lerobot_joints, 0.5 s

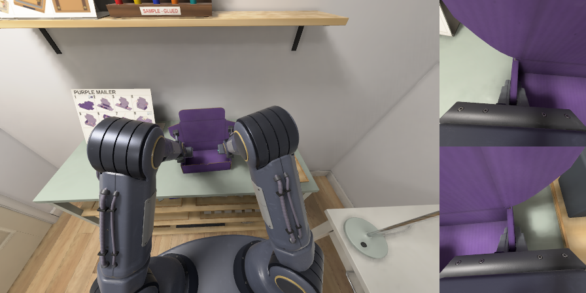R joints -46 47 -43 107 5 4 12, 570 -117 867, 59 -1 -80, -2 -100 0, 10. L joints -45 47 -42 107 24 5 -10, 572 113 866, 58 -1 -81, -2 -100 0, 9. Torso joints 458. Base. Camera 54 -12 1471, 67 -8 -74, -12 -99 0
{"right_j1.pos": -45.9, "right_j2.pos": 47.0, "right_j3.pos": -42.6, "right_j4.pos": 107.2, "right_j5.pos": 5.0, "right_j6.pos": 3.8, "right_j7.pos": 11.9, "right_grip.pos": 9, "left_j1.pos": -44.9, "left_j2.pos": 46.7, "left_j3.pos": -42.2, "left_j4.pos": 106.7, "left_j5.pos": 23.6, "left_j6.pos": 4.7, "left_j7.pos": -9.8, "left_grip.pos": 9, "t1.pos": 457.5, "forward.pos": 0.0, "left.pos": 0.0, "turn_left.pos": 0.0}

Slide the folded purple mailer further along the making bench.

{"right_j1.pos": -45.9, "right_j2.pos": 47.4, "right_j3.pos": -42.6, "right_j4.pos": 107.3, "right_j5.pos": 5.2, "right_j6.pos": 3.0, "right_j7.pos": 12.0, "right_grip.pos": 8, "left_j1.pos": -44.3, "left_j2.pos": 46.4, "left_j3.pos": -41.0, "left_j4.pos": 107.4, "left_j5.pos": 23.5, "left_j6.pos": 2.5, "left_j7.pos": -10.1, "left_grip.pos": 7, "t1.pos": 457.2, "forward.pos": 10.1, "left.pos": -11.0, "turn_left.pos": 0.4}
